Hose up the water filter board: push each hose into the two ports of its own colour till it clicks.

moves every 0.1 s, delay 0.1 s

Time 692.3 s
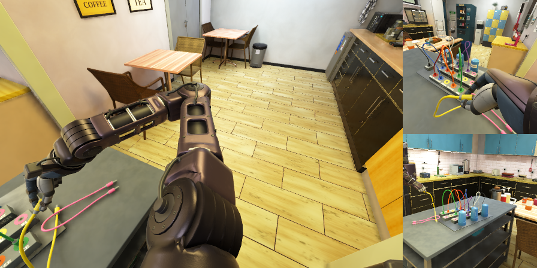C541 R411591292479582447407500536003t514528604i514550605m505538552r491536547l482535543e497558346 E414541

B522546464
B519539470
Rt502511496 B514529478
B508517487
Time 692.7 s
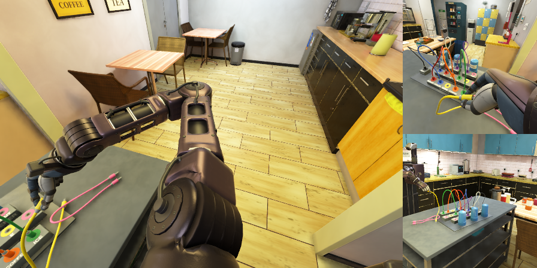C541 R411591293479582447407500536003t514528604i514550605m505538552r491536547l482535543e499557347 E414541

B502507495
B501507496
B504515491
B507526485
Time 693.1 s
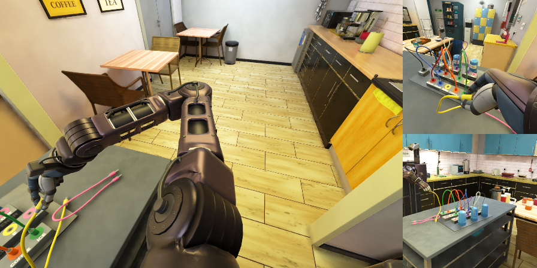C541 R411591293479582446407500536003t514528604i514550605m505538552r491536547l482535543e498557345 E414541

B509537480
B511545475
B514552471
B515556468
